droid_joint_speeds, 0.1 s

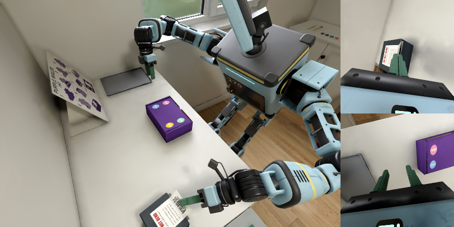R joints 151 65 -101 104 111 -93 46, 487 -337 968, 2 17 -99, 10 98 17, 47. L joints 112 51 -75 83 -94 37 -74, 736 263 916, 71 -47 -52, -60 -2 -80, 0. Torso joints 304. Base. Camera 872 386 1512, -40 -56 -72, -81 59 -1

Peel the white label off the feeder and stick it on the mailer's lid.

[0.00, 0.01, 0.00, 0.01, 0.00, 0.00, 0.00, 0.57, 0.02, 0.10, 0.00, 0.19, -0.08, 0.02, 0.14, 1.00, 0.000, 0.000, 0.000, 0.00]
